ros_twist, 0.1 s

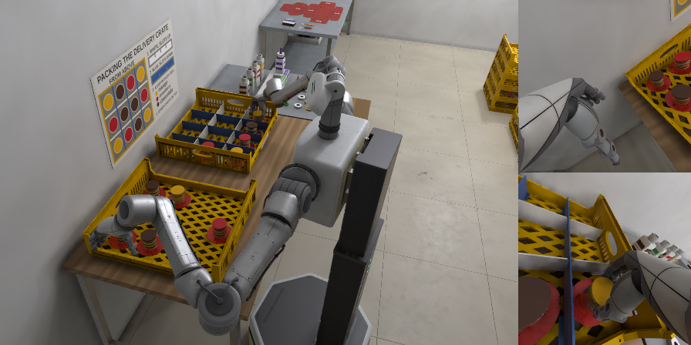R 637 -672 824, 0 0 -100, 90 -43 -1, 52, tips 13 14 134, 26 83 136, 7 83 136, -11 47 60. L 506 521 1031, 0 0 -100, -99 -17 0, 104, tips 9 10 133, 25 -112 135, 6 -113 135, -11 -113 131. Base. Camera -248 1103 2032, 34 -70 -63, -89 -46 2

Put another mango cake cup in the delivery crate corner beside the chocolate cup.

right_twist: {linear: {x: 0.000, y: 0.000, z: 0.000}, angular: {x: 0.00, y: 0.00, z: 0.00}}
right_gripper: {position: 0.053}
right_thumb: {thumb_x: -0.001, thumb_y: -0.016, thumb_z: 0.001}
right_index: {index_x: 0.000, index_y: 0.000, index_z: 0.000}
right_middle: {middle_x: 0.000, middle_y: 0.000, middle_z: 0.000}
right_ring: {ring_x: 0.000, ring_y: 0.000, ring_z: 0.000}
left_twist: {linear: {x: 0.000, y: 0.000, z: 0.000}, angular: {x: 0.00, y: 0.00, z: 0.00}}
left_gripper: {position: 0.104}
left_thumb: {thumb_x: 0.000, thumb_y: 0.000, thumb_z: 0.000}
left_index: {index_x: 0.000, index_y: 0.000, index_z: 0.000}
left_middle: {middle_x: 0.000, middle_y: 0.000, middle_z: 0.000}
left_ring: {ring_x: 0.000, ring_y: 0.000, ring_z: 0.000}
cmd_vel: {linear: {x: 0.000, y: 0.000}, angular: {z: 0.00}}
